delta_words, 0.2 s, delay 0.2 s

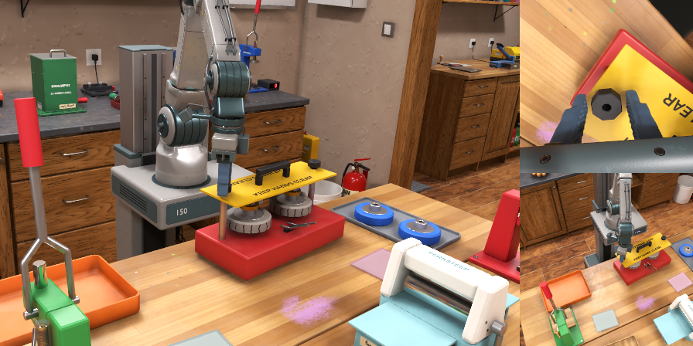R -47 416 1085, 0 100 -1, 7 1 100, 41. Base. Camera 599, 2 33 94, 100 -7 0

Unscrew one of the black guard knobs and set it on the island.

R right 0 cw 41 B500500500
